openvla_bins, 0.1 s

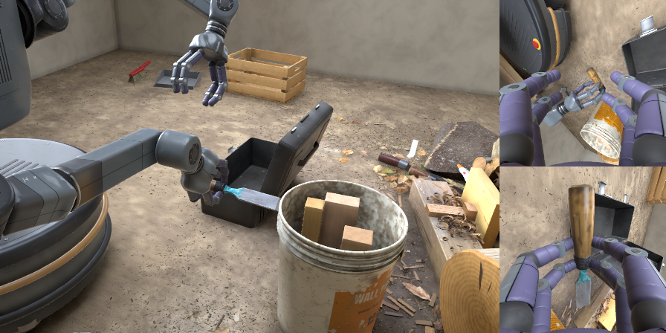R -98 51 1167, 20 32 92, 30 -92 26, 25, tips 22 -22 175, 22 22 175, -22 19 175, -22 -20 175. L -156 -207 1213, -31 95 -4, 71 25 66, 84, tips 22 56 176, 22 -47 176, -22 -47 176, -22 47 176. Camera 814, 4 -88 -47

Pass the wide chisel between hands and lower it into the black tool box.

121 116 121 142 127 123 17 128 128 128 128 128 128 128 128 128 128 128 128 125 130 124 118 117 132 121 128 126 128 128 128 128 128 128 128 128 128 128
